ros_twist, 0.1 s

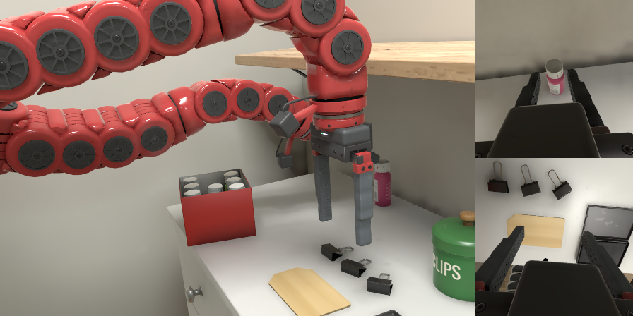R 680 -132 112, 0 0 -100, 0 -100 0, 80. L 893 109 114, 83 -4 -56, -4 -100 0, 37. Camera 368 -623 376, 32 91 -27, 93 -36 -11

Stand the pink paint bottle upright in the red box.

right_twist: {linear: {x: 0.000, y: -0.001, z: 0.000}, angular: {x: 0.00, y: 0.00, z: 0.00}}
right_gripper: {position: 0.080}
left_twist: {linear: {x: 0.073, y: -0.006, z: -0.054}, angular: {x: 0.00, y: 0.00, z: 0.00}}
left_gripper: {position: 0.048}
